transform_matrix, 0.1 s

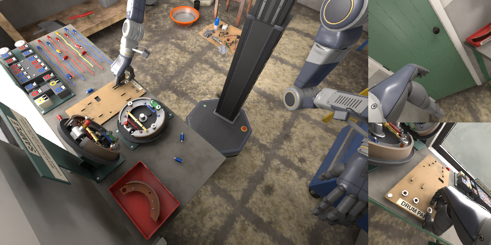R 397 -409 -4, 0 0 -100, 99 -14 0, 12, tips 17 28 106, 17 66 107, 6 44 74, -10 40 66, -22 39 60. L 443 404 164, 29 0 -96, -96 0 -29, 96, tips 15 12 123, 21 -106 124, 4 -106 125, -13 -107 122, -28 -104 102. Base. Camera 700 138 640, -40 -27 -88, -59 81 2
right matrix: 0.137 0.991 0.000 0.397 0.991 -0.137 0.001 -0.409 0.001 0.000 -1.000 -0.004; gripper: 0.012; thumb: 0.017 0.028 0.106; index: 0.017 0.066 0.107; middle: 0.006 0.044 0.074; ring: -0.010 0.040 0.066; little: -0.022 0.039 0.060
left matrix: 0.002 -0.956 0.294 0.443 -1.000 -0.002 -0.001 0.404 0.001 -0.294 -0.956 0.164; gripper: 0.096; thumb: 0.015 0.012 0.123; index: 0.021 -0.106 0.124; middle: 0.004 -0.106 0.125; ring: -0.013 -0.107 0.122; little: -0.028 -0.104 0.102
base: 0.000 0.000 0.000

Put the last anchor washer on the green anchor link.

right matrix: 0.137 0.991 -0.001 0.396 0.991 -0.137 0.000 -0.408 0.000 -0.001 -1.000 -0.006; gripper: 0.011; thumb: 0.017 0.029 0.106; index: 0.017 0.066 0.108; middle: 0.006 0.044 0.073; little: -0.021 0.039 0.059
left matrix: 0.002 -0.956 0.294 0.443 -1.000 -0.003 -0.001 0.404 0.001 -0.294 -0.956 0.164
